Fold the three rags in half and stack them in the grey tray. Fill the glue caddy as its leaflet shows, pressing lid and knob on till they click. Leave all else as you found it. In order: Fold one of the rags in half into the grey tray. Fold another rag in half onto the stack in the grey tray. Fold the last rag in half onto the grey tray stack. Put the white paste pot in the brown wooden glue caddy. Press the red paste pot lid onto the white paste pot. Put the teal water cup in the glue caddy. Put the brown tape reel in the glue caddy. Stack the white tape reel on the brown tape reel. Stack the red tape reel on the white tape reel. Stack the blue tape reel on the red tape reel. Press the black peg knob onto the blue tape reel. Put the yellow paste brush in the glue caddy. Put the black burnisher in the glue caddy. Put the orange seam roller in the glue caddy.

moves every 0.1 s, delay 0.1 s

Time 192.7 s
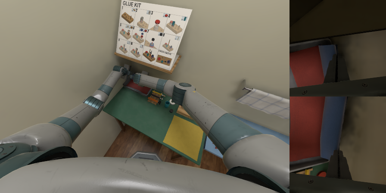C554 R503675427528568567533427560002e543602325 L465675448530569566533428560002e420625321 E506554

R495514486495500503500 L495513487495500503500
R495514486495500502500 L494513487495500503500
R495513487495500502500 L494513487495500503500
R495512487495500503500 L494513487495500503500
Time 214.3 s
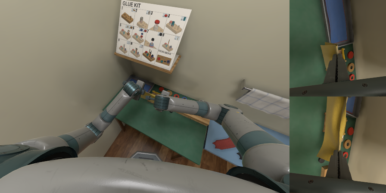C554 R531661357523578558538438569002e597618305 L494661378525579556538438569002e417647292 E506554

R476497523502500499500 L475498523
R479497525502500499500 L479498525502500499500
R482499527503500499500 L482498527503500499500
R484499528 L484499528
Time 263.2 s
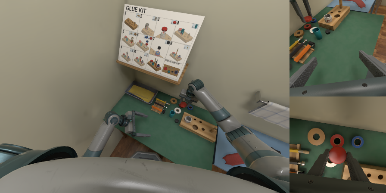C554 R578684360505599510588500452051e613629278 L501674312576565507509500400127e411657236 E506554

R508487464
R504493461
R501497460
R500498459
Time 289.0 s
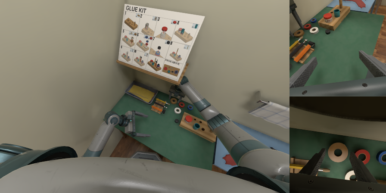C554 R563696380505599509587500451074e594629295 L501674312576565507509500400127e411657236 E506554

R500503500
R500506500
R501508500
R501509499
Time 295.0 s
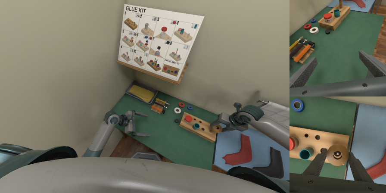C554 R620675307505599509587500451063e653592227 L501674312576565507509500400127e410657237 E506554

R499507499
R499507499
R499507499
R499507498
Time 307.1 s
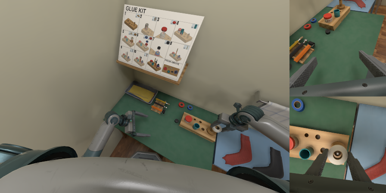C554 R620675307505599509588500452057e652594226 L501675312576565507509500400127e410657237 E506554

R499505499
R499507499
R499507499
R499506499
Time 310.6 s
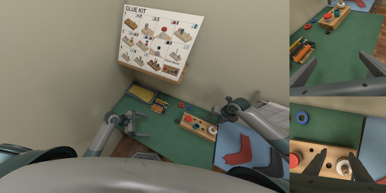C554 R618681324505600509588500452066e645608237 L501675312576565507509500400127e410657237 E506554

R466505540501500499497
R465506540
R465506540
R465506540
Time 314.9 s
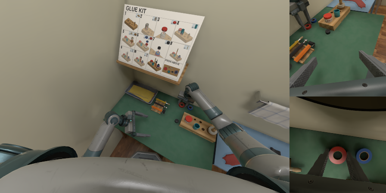C554 R581702370505599509587500451051e605631283 L501675312576565507509500400127e411657236 E506554

hold
hold
R500495499
R500491498
R501486498
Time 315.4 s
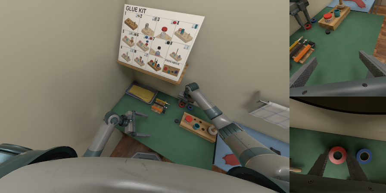C554 R581701370505599509587500452050e605631283 L501675312576565507509500400127e411657236 E506554

R501482497
R504479494
R507478490
R514478481
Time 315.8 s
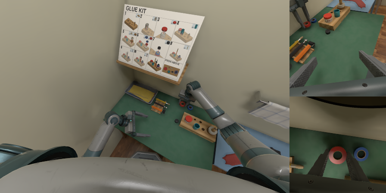C554 R581696369505599509587500451050e607630283 L501675312576565507509500400127e411657236 E506554

R520478474
R525478468e532491475
R527478466
R528478464
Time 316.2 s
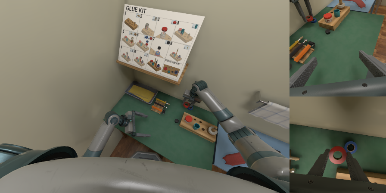C554 R586690363505599510587500451050e615628276 L501675312576565507509500400127e411657236 E506554

R527479461
R527479459
R528480457
R528480457
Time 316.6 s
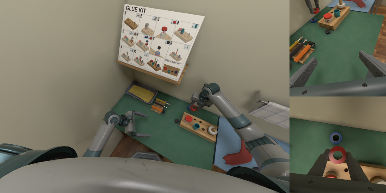C554 R597681349505599510587500451050e627624265 L501674312576565507509500400127e410657236 E506554

R528481457
R527483458
R524486459
R521490460
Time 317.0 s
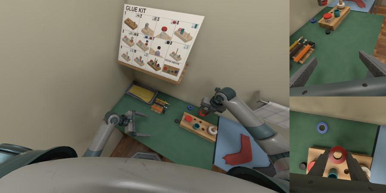C554 R606675335505599510587500451050e637617251 L501674312576565507509500400127e410657236 E506554

R519494461
R517497462
R516498463
R515499464
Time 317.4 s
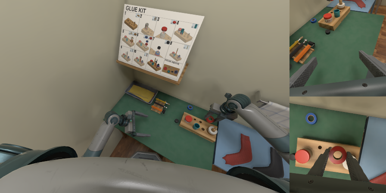C554 R614673321505599510587500451050e645608238 L501674312576565507509500400127e410657237 E506554

R514499467
R511501474
R507504482
R504504489
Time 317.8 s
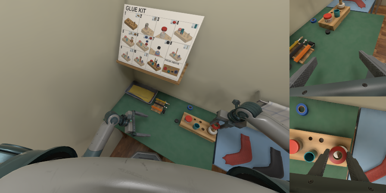C554 R619673310505599509587500451050e651598228 L501674312576565507509500400127e410657237 E506554

R502504493
hold
hold
R499499499
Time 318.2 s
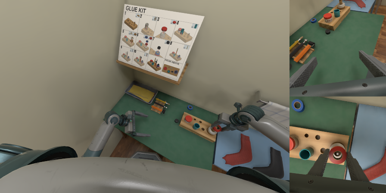C554 R620675307505599509587500452050e652595225 L501674312576565507509500400127e410657237 E506554

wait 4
R498499499
hold
hold
R499502500
R499505500
R499507500
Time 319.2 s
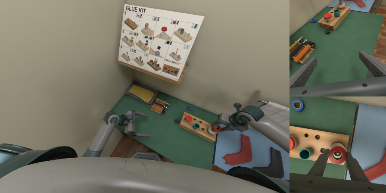C554 R620675307505599509587500452050e652595225 L501674312576565507509500400127e410657237 E506554

R499507500
R499506499
R499506499
R499507499
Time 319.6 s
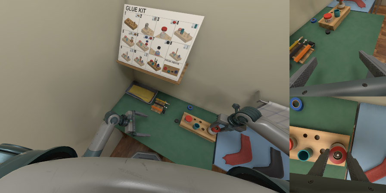C554 R620678307505599509587500452050e651597225 L501674312576565507509500400127e410657237 E506554

R499508499
R499511499
R499513499
R499512499
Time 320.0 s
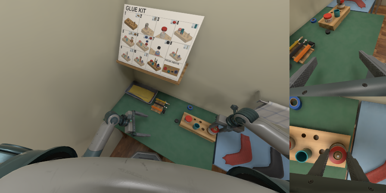C554 R620682307505599509587500452050e650599225 L501674312576565507509500400127e410657237 E506554

R499509499
R499505499
hold
hold
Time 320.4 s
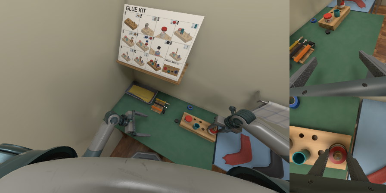C554 R620685307505599509587500452050e649602225 L501674312576565507509500400127e410657237 E506554

R499500499500500500510
hold
hold
hold
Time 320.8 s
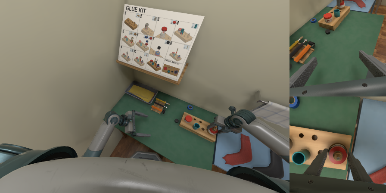C554 R620685307505599509587500452060e649602225 L501674312576565507509500400127e410657237 E506554

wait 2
R500495500
R500492501
R501487505
R501485511
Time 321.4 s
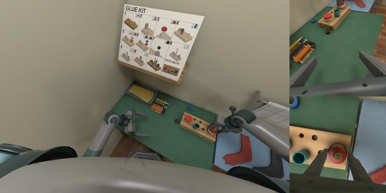C554 R620684308505599509587500451060e649601225 L501674312576565507509500400127e410657237 E506554

R502486520
R502490529
R499494536
R495498540
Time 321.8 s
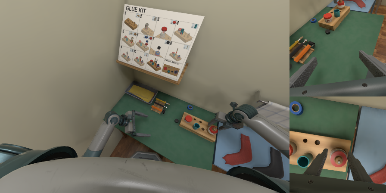C554 R621680314505599509587500451060e648603229 L501674312576565507509500400127e410657237 E506554

R488502542
R482506544501500500497
R477508545501500500497
R476509546
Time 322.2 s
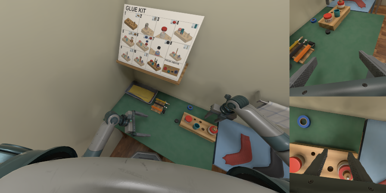C554 R618681328505600509587500451059e642612242 L501674312576565507509500400127e410657237 E506554

R475509546
R476510545
R477511539
R478513533
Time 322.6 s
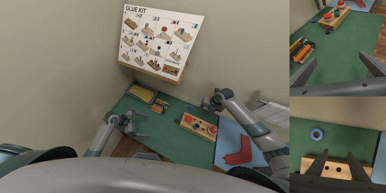C554 R610685344505599509587500451057e633620257 L501674312576565507509500400127e410657236 E506554

R480515527
R481516524
R482516522
R483516520
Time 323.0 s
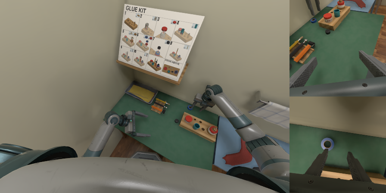C554 R603690354505599509587500452057e625625267 L501674312576565507509500400127e410657236 E506554

R485514517
R488510513
R492506508
hold
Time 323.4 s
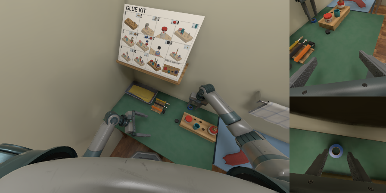C554 R598695361505599509587500451057e619628273 L501674312576565507509500400127e411657236 E506554

hold
hold
R500502499
R500505499
R500508499
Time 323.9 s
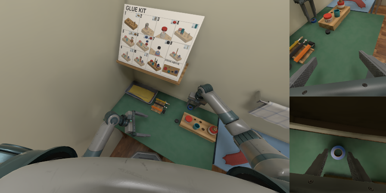C554 R598696362505599509587500452057e618628274 L501674312576565507509500400127e410657236 E506554

R500509500
R500509500
R500509500
hold
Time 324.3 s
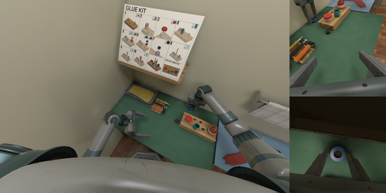C554 R598700362505599509587501452057e617629274 L501674312576565507509500400127e410657236 E506554

hold
hold
hold
R499499500500500500496
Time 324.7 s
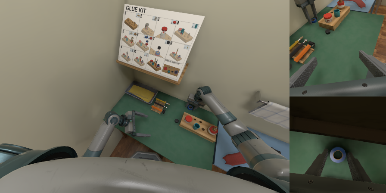C554 R598701362505599509587500452057e616629273 L501674312576565507509500400127e410657236 E506554

hold
R499499500500500500496
hold
R500498499500500500496
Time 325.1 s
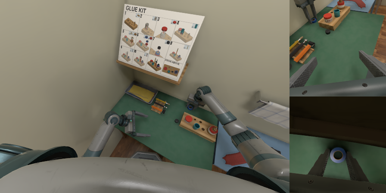C554 R598701362505599509587501452049e616629274 L501674312576565507509500400127e410657236 E506554

hold
R500499499500500499496
hold
R499499499
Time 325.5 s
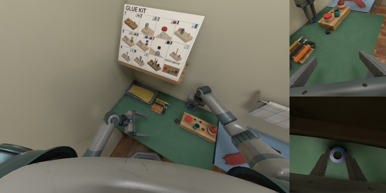C554 R598701362505599509587500452045e616629274 L501674312576565507509500400127e410657236 E506554

hold
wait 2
R499496499
R499492498
R500485498
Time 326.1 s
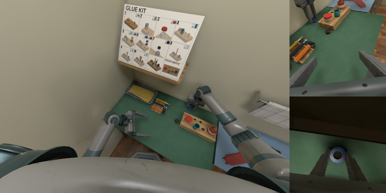C554 R598701362505599509587500452045e616629274 L501674312576565507509500400127e410657236 E506554

R501481497
R503477493
R506475488
R511473479
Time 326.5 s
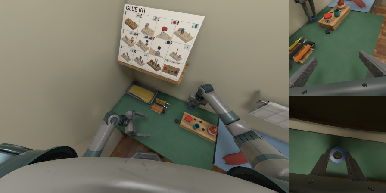C554 R599695361506599509587500451045e618628273 L501674312576565507509500400127e410657236 E506554

R516472472
R518471465
R519472462
R519473458
